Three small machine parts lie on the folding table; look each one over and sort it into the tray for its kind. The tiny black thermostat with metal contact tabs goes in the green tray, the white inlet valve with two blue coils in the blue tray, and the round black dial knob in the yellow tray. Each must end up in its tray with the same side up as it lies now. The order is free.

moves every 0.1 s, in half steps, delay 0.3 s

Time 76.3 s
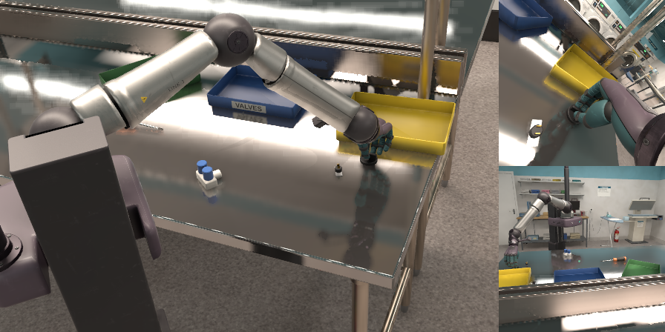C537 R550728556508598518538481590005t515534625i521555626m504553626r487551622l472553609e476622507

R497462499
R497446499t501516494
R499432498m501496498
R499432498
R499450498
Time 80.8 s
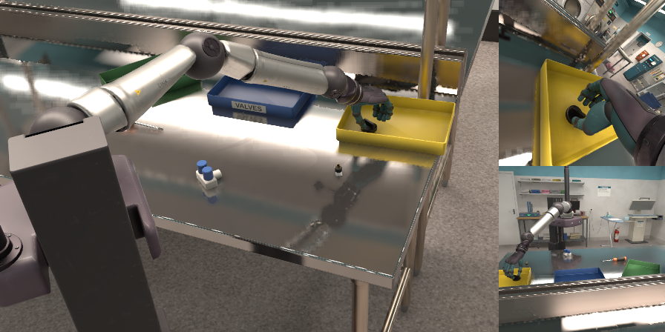C537 R557727591515598512579481559036t515521624i521573625m504571625r488570622l472572609e458641531

R499494496t500501501
R499476496
R497452493500502500500t500501500e485468510
R487426477500506500500
R472414455500514500500
R455430427499526503500
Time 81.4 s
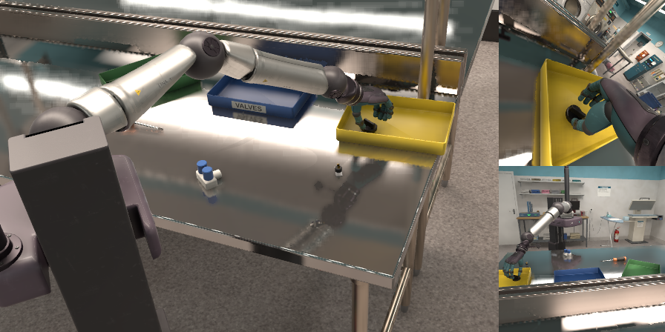C537 R557726590515598512579481559040t515519625i521574625m504574625r487574622l473576610e458640531

R441458407497536503500
R435484392498544505500
R433496387498548505500
R432502385500548504500
R432508385497548503500
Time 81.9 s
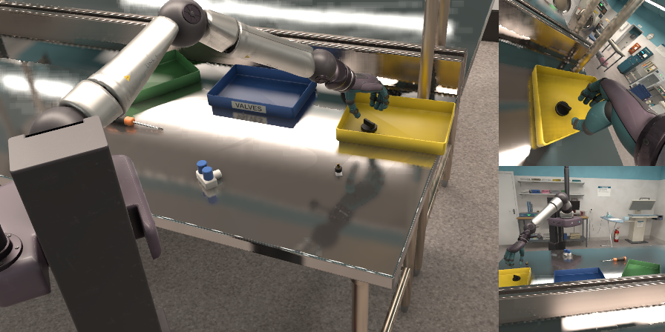C537 R551713581516598509585481549039t515520624i521574625m504574625r487574622l473577610e450621534

R434522388497548503500
R440536394497546503500
R453542415499534503500e443544535
R467542436499522503500e483522513
R480530460e503506501
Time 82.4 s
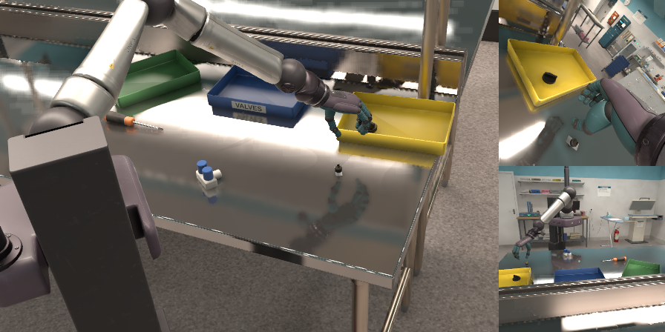C537 R537714558515599503597485517039t515520624i521574625m504574625r487574622l473577610e434613539

R490516478500506500500e504500499
hold
R497500497
hold
hold
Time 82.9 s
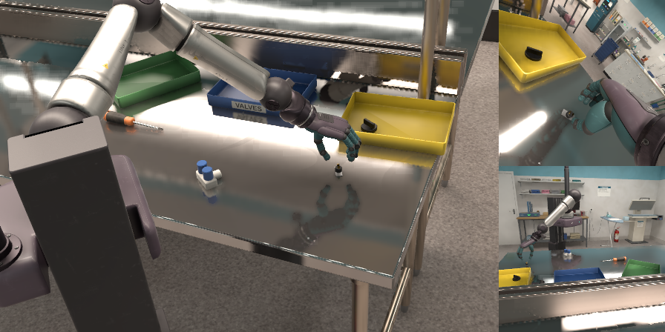C537 R530721546514599500599486501039t515520624i521574625m504574625r487574622l473577610e428617543

R499516498t500504500i500495500m500495500r500494500l500497500
R499532498500502500500
R499546498t500504500i500495500m500495500r500494500l500497500
R499546498500504500500t500504500i500495500m500495500r500494500l500496500
R499536498i500495500m500495500r500494500
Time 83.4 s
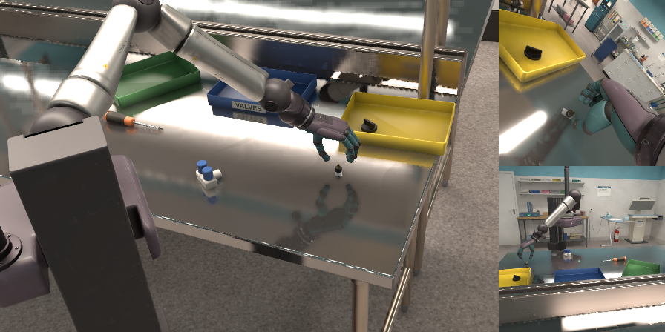C537 R530722546514599500599486501037t515521624i521573625m504573625r487573622l473576610e428617543

R499524498t500504500i500495500m500495500r500494500l500496500
Rt500504500i500495500m500495500r500494500l500495500
Rt500504500i500495500m500495500r500494500l500495500
Rt500504500i500495500m500495500r500494500l500494500
Rt500504500i500495500m500495500r500494500l500494500
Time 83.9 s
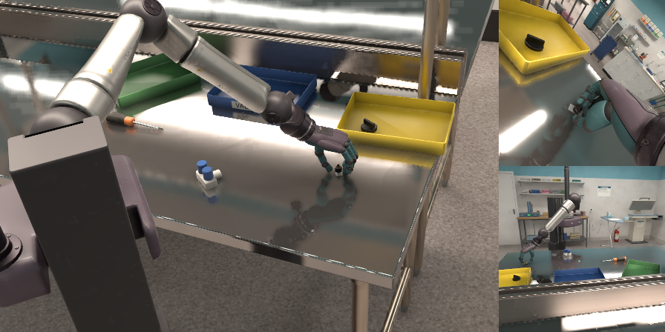C537 R530730546514599500599486499023t515526624i521564625m504564625r487563622l473570610e429624544

Rt500504500i500494500m500495500r500494500l500494500
Rt500499500i500500499m500495500l500494500
Ri500500499m500495500r500497499l500494499
Rt500506498i500495498m500499499r500498499l500493499
R499494496t500513497i499491498m500499498
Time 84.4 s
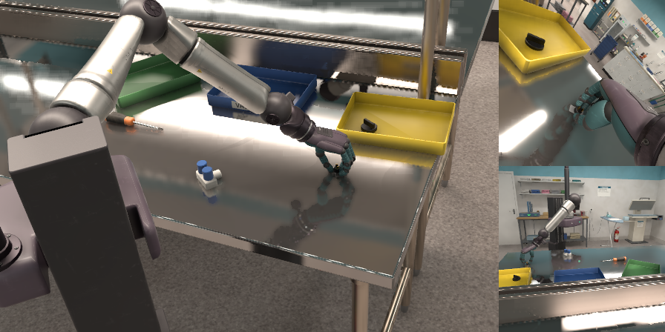C537 R530731546514599500599486498013t515530625i521559626m504557625r487554622l472561610e429625545

R499484496t501519495i499488497m500498498r500499500
R499464498t502519495m500496498
R499444498i499488496m500494498
R497432499m501494497
R499432496t502516495i499487495
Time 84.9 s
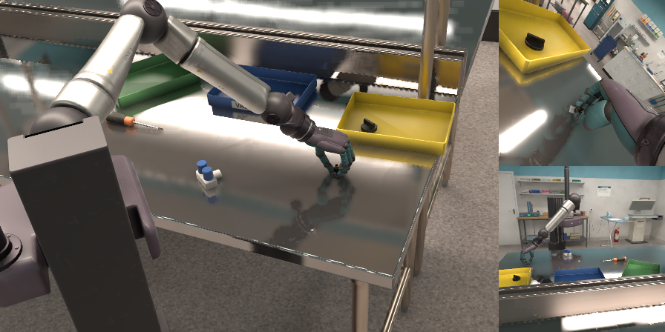C537 R530730546514599500599486498010t514532624i521558626m504556625r487550621l472553609e429624544

R499452496
hold
R499490498
hold
hold
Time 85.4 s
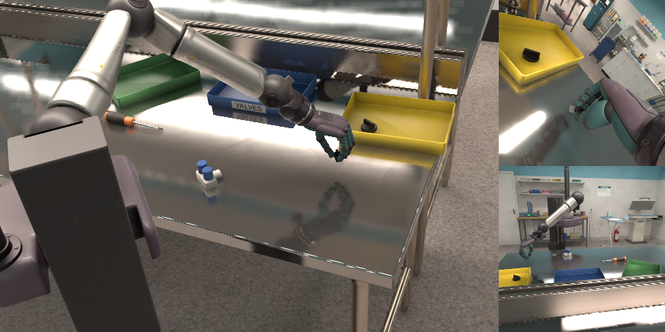C537 R530719546514599500599486498009t515533624i521558626m504556625r487550621l472553609e423621545

hold
R481488512500498500500
R458480531500496500500e441510514
R429474555500492500500
R407476570499486498500
R396482581501480497500
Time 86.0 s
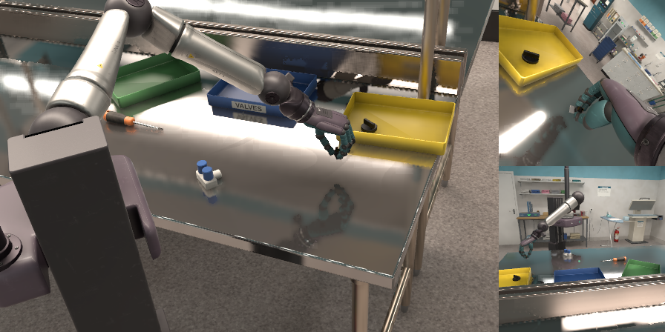C537 R530717546514599500599486499009t515533624i521558626m504556625r487550621l472553609e422621546

R391490585501474497500
R389496585501468497500e438448483
R389500585501466497500e457438478
R389498585500466496500e478428470
R389498585501466497500
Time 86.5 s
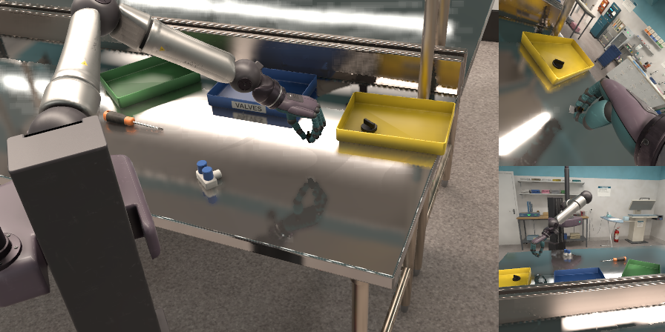C537 R512713561515599502598485509009t515533624i521558626m504556625r487550621l472553609e403618547

R389498585501466497500e497436471
R390498587501464497500e490456478
R388498588501464497500e477474485
R389498590501464497500
R388498588501466497500
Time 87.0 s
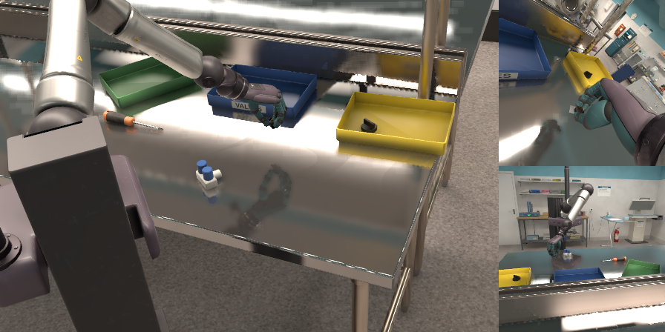C537 R491713578517598505594482531009t515533624i521558626m504556625r487550621l472553609e398604542

R390500587504466499500
R389500585504466499500
R392498587504466499500
R390498587502466499500
R390500587501464497500
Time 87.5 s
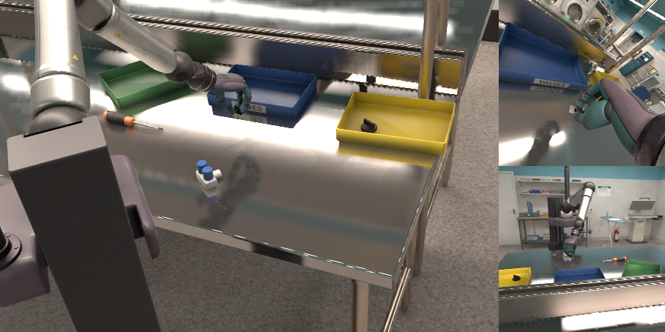C537 R465713599517598511581480555009t515533624i521558626m504556625r487550621l472553609e391601539

R390500587503464497500
R392498587504466499500
R392498587504466499500
R390498587504466499500
R390498587504464499500
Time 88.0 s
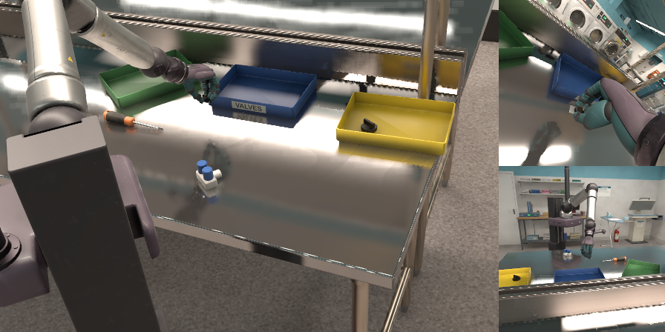C537 R442713618515598516564478574009t515533624i521558626m504556625r487550621l472553609e383604539

R390498587504464499500
R392498587504466499500
R392498587504466500500
R392500587504466500500
R393498588504466500500
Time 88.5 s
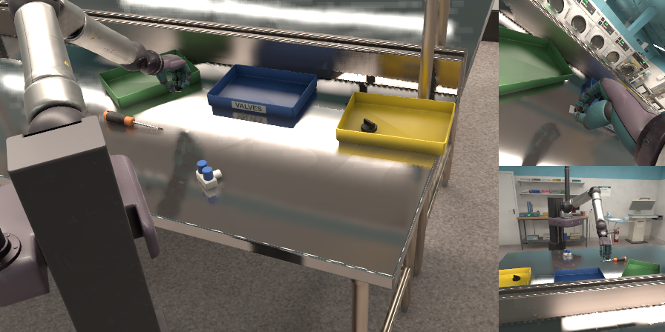C537 R419713637512597521544476587009t515533624i521558626m504556625r487550621l472553609e377611540

R393500588504468500500
R394504588504472500500
R403530578503480501500
R417560564502486499500
R442580539
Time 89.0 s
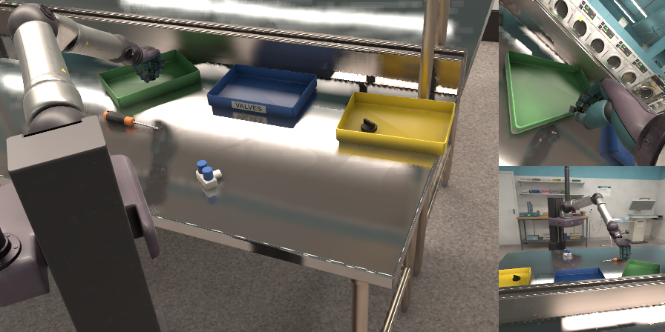C537 R399713654507596525523474594009t515533624i521558626m504556625r487550621l472553609e371624543

R468582517
R490562502
R501542497
hold
R503508497
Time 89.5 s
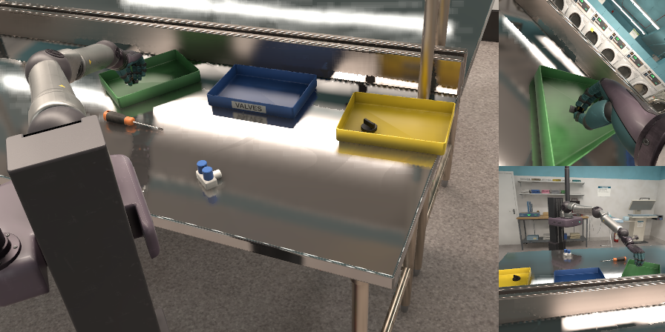C537 R380724668504596527511473596009t515533624i521558626m504556625r487550621l472553609e372652544

hold
R503504497
hold
hold
Rt501508498i500494498m500497499
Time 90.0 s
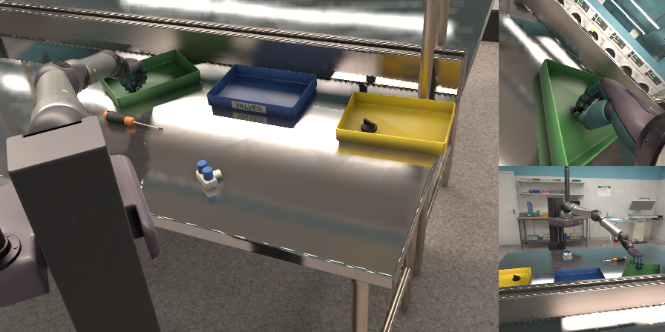C537 R380729669504596528512472595009t515533624i521558626m504556625r487550621l472553609e374657544

Rt501500500i500500501m500499500
Rt500498500i500502500m500502500r500502500l500502500
Rt500495500i499503499m500504499r500505500l500505500
Rt500489500i499511499m500513500r500518501l500516500
Rt501475500i500523498m501520499r500529501l499524501
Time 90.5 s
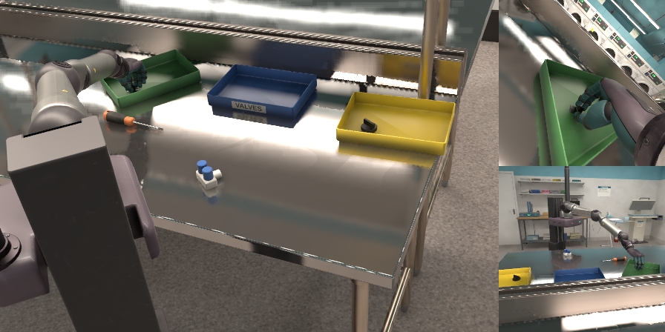C537 R380729669504596528512472595010t515533624i521559627m504557626r487550621l472553609e374657544

Rt501458498i500531498m500530499r500533500l499532500
Rt502457497i500523499m500521499l500523499
Rt501459495i500511500m500514500r500514499l501515497
Rt498467493
Rt501474493m500502500l501502499
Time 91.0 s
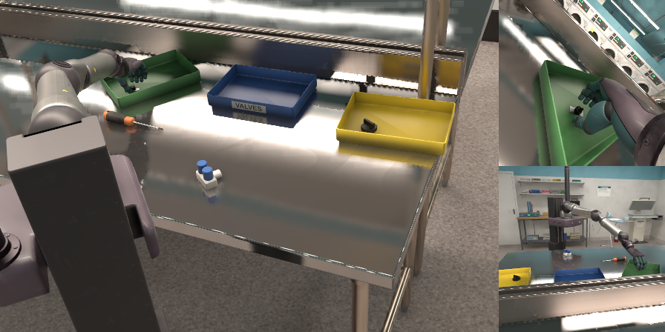C537 R380729669504596528511472595045t515521624i521582625m504579625r487578623l471579610e374657544

R508520493500500500500t500481494i500499500
Rt503487495
Rt505495498
R504516494t506501500
Rt507506501
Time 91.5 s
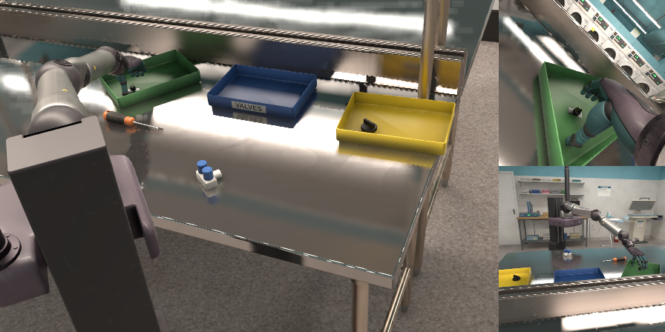C537 R380728669503596526511473596094t514484620i521593625m504592625r487592622l472593608e375657545

Rt504510502
Rt503509502
Rt499509502
Rt497508502
Rt500506502
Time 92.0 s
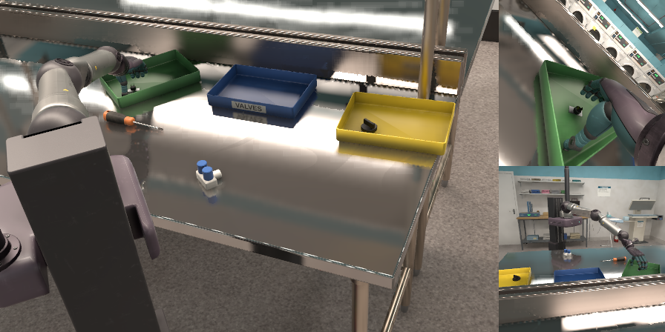C537 R380728668503597525511475596096t517480618i521592625m504592625r487592622l472592608e376656545

R506514498t501506502
Rt501507502
Rt499507502
Rt503506502
hold
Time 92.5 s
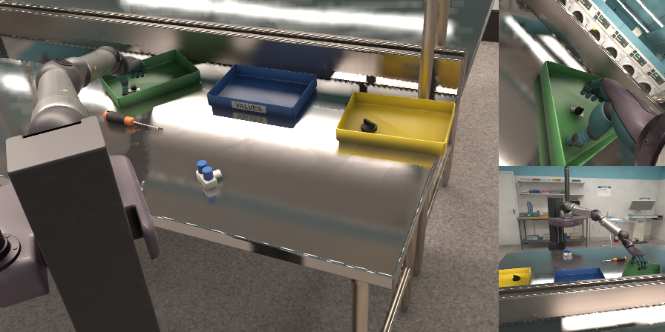C537 R379728668503597525511475596091t515487620i521592625m504592625r487592622l472592608e375656545

R506504500t502505501
R506482500t500505501
R510448494t500505501e465444492
R515406483t502504501e453394490
R521398466504496500500t502506502e464368490
R526428451500494500500e493366492
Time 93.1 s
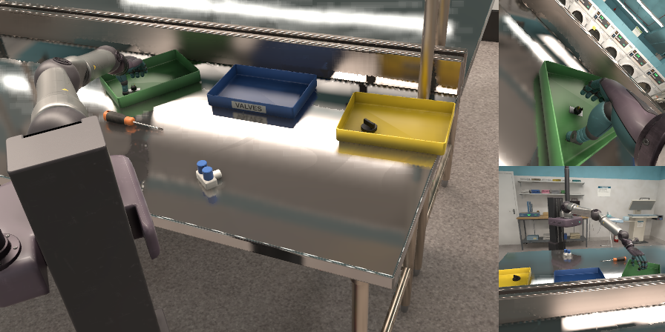C537 R380727668503597525511474596084t516494622i521592625m504592625r487592622l472592608e375656545

R530466444498492501500e526376496
R533486442t497502500
R533492440497494499500t497502500
R529496442496492500500
R525496443496490500500
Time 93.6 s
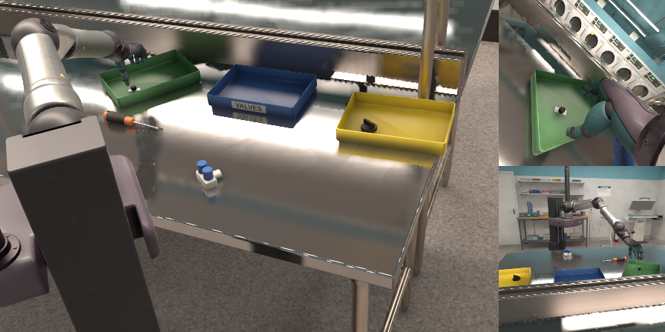C537 R385712661502596527509473596078t518500624i521592625m504592625r487592622l472592608e370631543

R520494447498490501500
R519494450498490501500
R519494450498490501500
R532498432498488501500
R548500407496486501500
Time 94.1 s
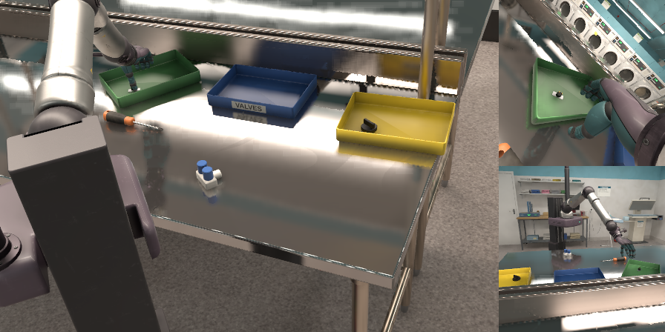C537 R391712650502597526504474597076t515501624i521592625m504592625r487592622l472592608e397611544

R563498386496482501500
R568496375496480501500
R566496372496480501500
R566498372494480500500
R566500372494480500500
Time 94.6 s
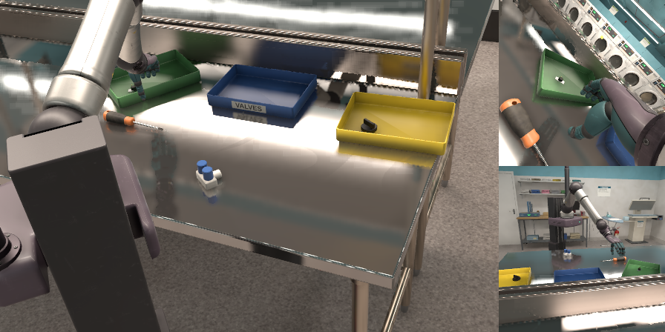C537 R400711633500597524494476597076t515501624i521592625m504592625r487592622l472592608e423604539

R568500371494480500500
R568500371494480500500e618502395
R568500371494480500500e611506387
R568502371496480500500e603510379
R566500372496480500500
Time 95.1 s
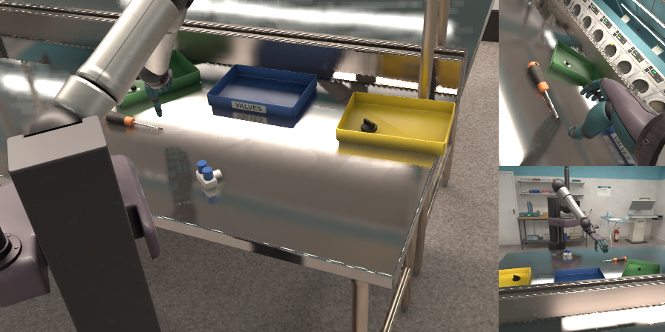C537 R414711607497598521480479596076t515501624i521592625m504592625r487592622l472592608e451600522

R566500372496480500500
R566500372496480500500
R566500372496480500500
R567500374496480500500
R555500393496484500500
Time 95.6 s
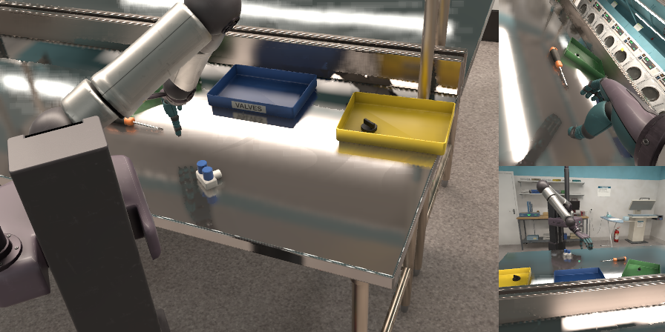C537 R428711580495598517467482593076t515501624i521592625m504592625r487592622l472592608e472601497

R539502423496490500500
R526502449497494499500
R518504463497496499500
R519502465497496499500e499498464
R516502464498496501500e494488474
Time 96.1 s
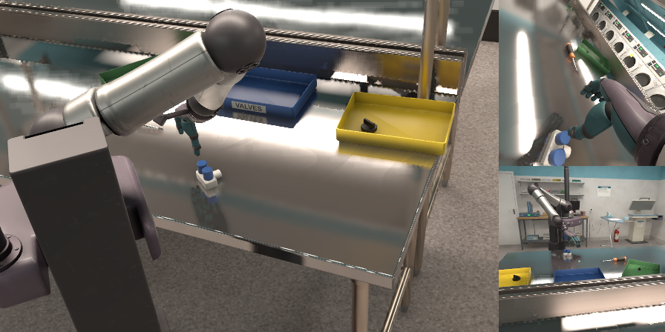C537 R440711558494599514456485588076t515501624i521592625m504592625r487592622l472592608e482605468

R518502463498496501500e487472488
R518506459e480460497
R523508455e475454503
R521508460e478460504
R516504475e486474503
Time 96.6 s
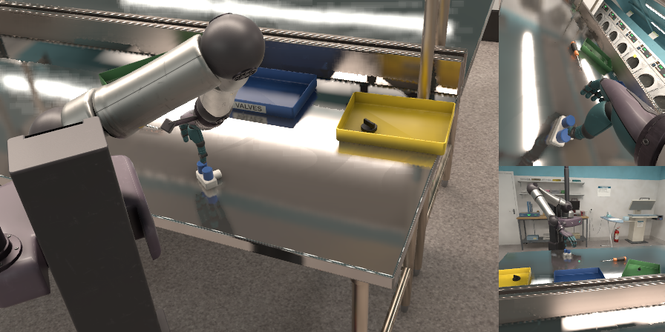C537 R444712550493599512453486587076t515501624i521592625m504592625r487592622l472592608e482604461

Re494488502
hold
hold
hold
hold
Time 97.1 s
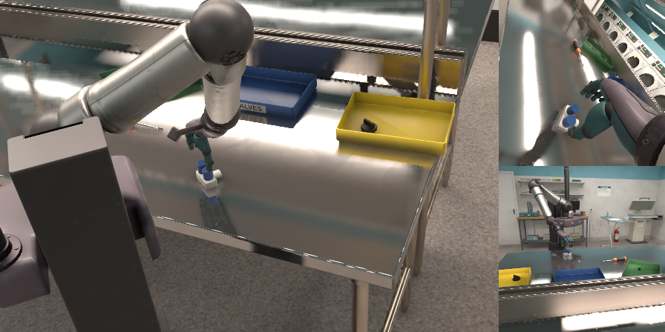C537 R448713544493599512453486587076t515501624i521592625m504592625r487592622l472592608e478598461

hold
R496500501
R497500503
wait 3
R497502499t500503500i500498500m500499500r500499500
R499518498t500507500i500494500m500495500r500495500l500490502
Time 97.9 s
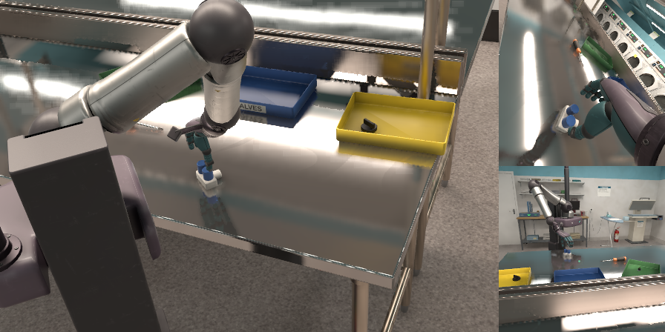C537 R447713544493599512453486587076t515501624i521592625m504592625r487592622l472592608e478598462

R499538498i500494500
R499550498t500506500i500494500m500495500r500495500
R499552498t500506500i500494500m500495500r500495500l500495500
R500542500t500506500i500494500m500495500r500495500
R497528499502498499500i500495500m500495500r500495500l500496500
R497514499t500505500i500495500m500495500r500495500l500496500
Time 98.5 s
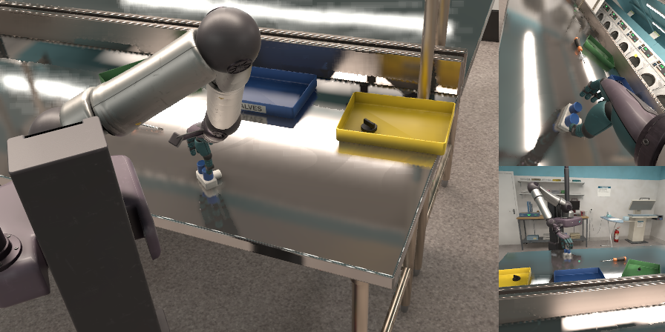C537 R447718544493599512453486587064t515508624i521586625m504588625r487587622l472583610e481603462

Rt500499500i501500500m500495500r500495500l500496500
R500502500499500498500t500501500i500499500m499500500r500495500l500500499
Rt501511500i500495500m500498500l500501500
Rt501522497i499490499m500496499
Rt502527495i499487498m500493499
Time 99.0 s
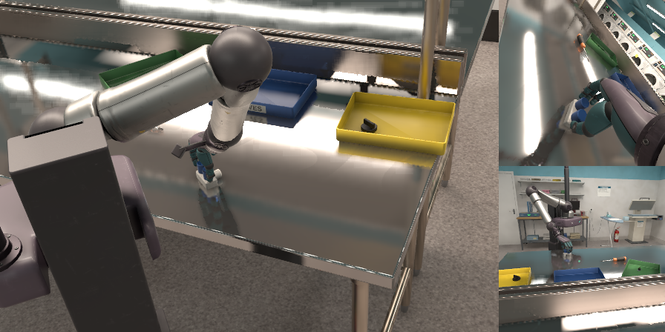C537 R448724544493599513452485587053t515513624i521580625m504581625r487580622l472577609e484610461

Rt501524495i499486498
Rt501525495i499484498m501489498r500497500l500498500
hold
hold
R497494499
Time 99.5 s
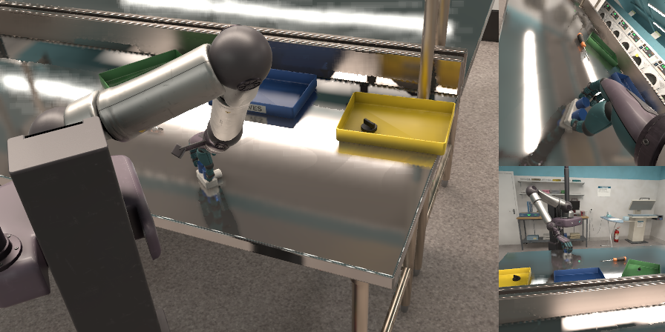C537 R448724544494599512452486587049t516517624i521579625m503582625r487576622l472578609e484609462

R497484499
R497464499
R497446499
R497434499
R497432499e459426499
R498452501e469446503
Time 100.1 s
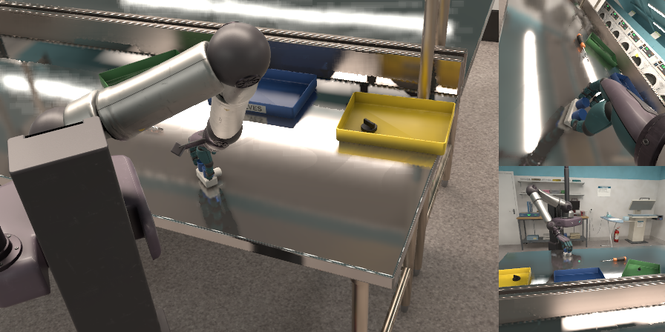C537 R448722544494599512452486587049t515517624i521578626m504582625r487574622l472576609e483607462

Re482470503
R498492501
hold
R497498499
R497498499
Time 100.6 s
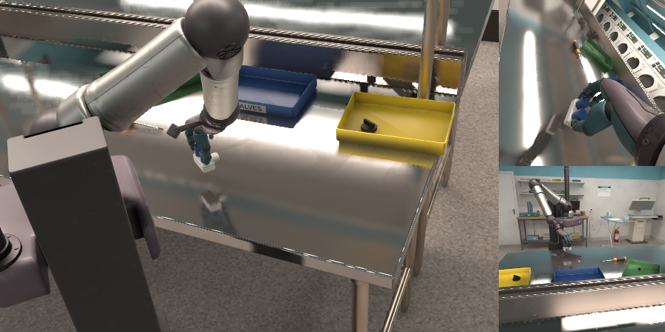C537 R448711544494599512452486587049t515516624i521578626m504582625r487574622l472576609e476595462

R502494510
R510486532500502500500
R522478562500510500500
R531476593500520500500
R537480614500530500500t500525494
R542486625502534499500
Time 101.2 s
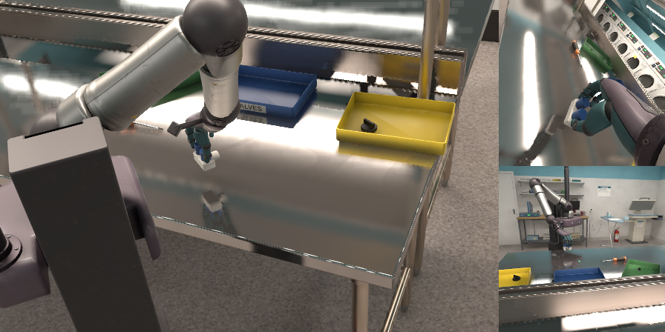C537 R448710546494599512453486587049t515516624i521578626m504582625r487574622l472576609e476594463

R543492629502538499500
R543496629502540499500
R543498629502540499500
R543498629500540500500
R543498629501540497500
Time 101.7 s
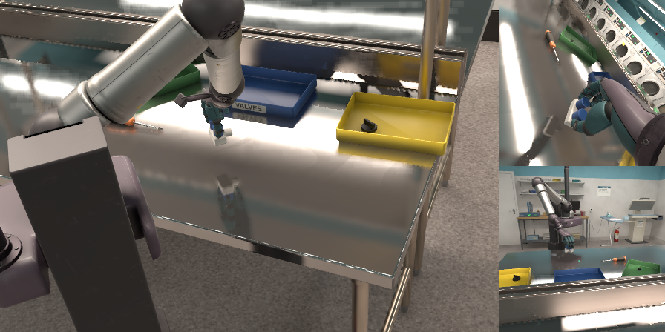C537 R456707569496599513470486594049t514517624i521578626m504582625r487574622l472576609e474594478

R543498629499542498500
R542500627501542497500
R545498628502542499500
R545500628502540499500
R547496628502540499500
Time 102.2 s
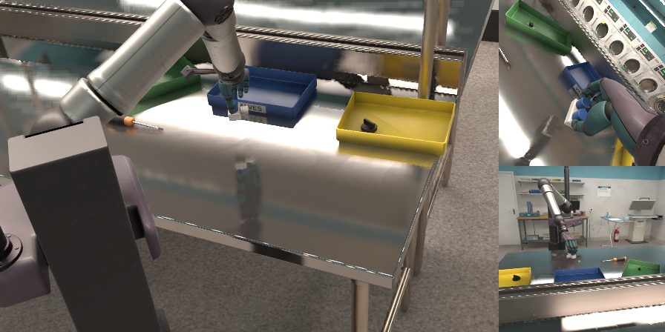C537 R465707593499599514495486599049t514517624i521578626m504582625r487574622l472576609e468597499

R546494630501540497500e325554653
R546492632501540497500e335592639
R539508624500536496500e370628614
R535538607500528496500e417656585
R521566578e461652554
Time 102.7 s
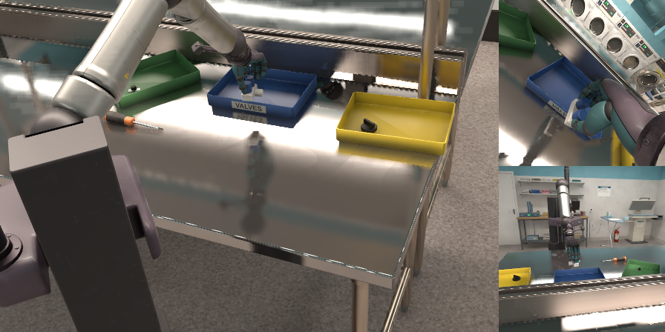C537 R475708620502599513525487596049t514517624i521578626m504582625r487574622l472576609e442601530

R512576543501508497500
R504566516t502525494
R502548499
R502528495
hold
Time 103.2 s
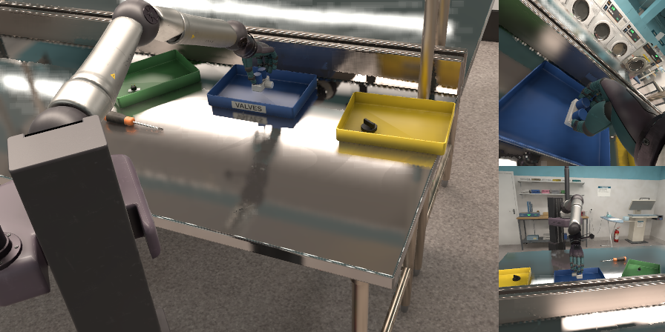C537 R482716644506599512544487589049t514517624i521578626m504582625r487574622l472576609e425629547

hold
hold
hold
R499498496
hold
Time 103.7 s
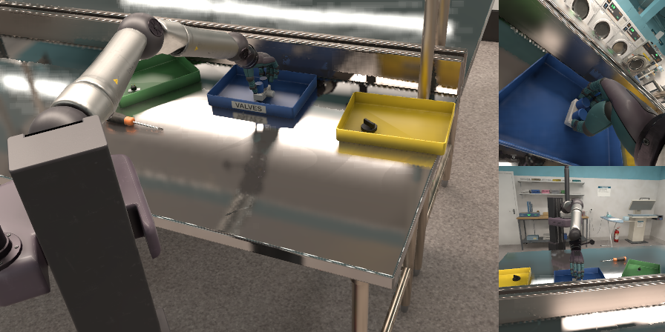C537 R483723645506599512544486588049t514517624i521578626m504582625r487574622l472576609e426635547

R500496494
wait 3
Rt503525494
hold
hold
Rt501513498i499492499m501494499
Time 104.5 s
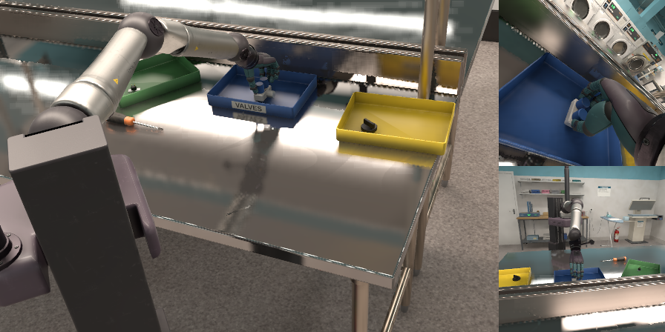C537 R483723644506599512544486588049t514517624i521578626m504582625r487574622l472576609e426634547

Rt499500500i500499500m500500501
Rt499498500i500502500m500502500r500502500l500502500
Rt499497500i500504500m500504500r500505500l500505500
Rt500489500i500510500m500511499r500514500l500512500
Rt500481499i500518499m500517499r500521500l500519497
